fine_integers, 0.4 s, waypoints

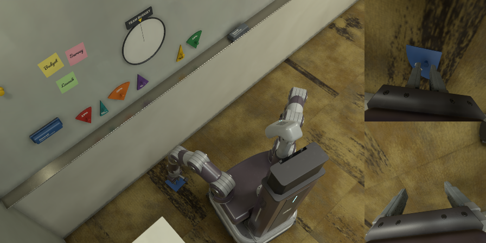R 296 -459 222, 0 0 -100, 0 100 0, 94. L 398 308 61, 0 0 -100, -30 95 0, 24. Base. Camera -430 583 2237, 47 -21 -86, -49 -87 -6
29588,-45851,22210,1,-31395,-22,9400,39807,30817,6056,-4747,31040,66,2423,0,0,0

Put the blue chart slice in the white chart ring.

29592,-45848,22212,0,-31398,-14,9400,39931,30845,2970,-4748,31040,65,2423,4,20,0
